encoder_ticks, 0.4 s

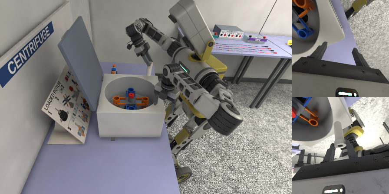R joints 117 60 -95 121 -33 92 103, 251 -157 1072, -47 36 -81, -62 -79 0, 35. L joints 115 51 -92 134 -67 92 -63, 289 160 1002, 0 0 -100, -57 82 0, 80. Torso joints 358. Base. Camera 644 703 1585, -32 -70 -64, -94 34 10
3383,2735,972,3420,1674,3100,3224,35,3353,2632,998,3571,1284,3092,1335,80,358,0,0,2048

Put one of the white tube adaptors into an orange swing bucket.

3306,2535,952,3332,1610,2966,3244,30,3352,2632,998,3571,1284,3092,1335,80,358,0,0,2048
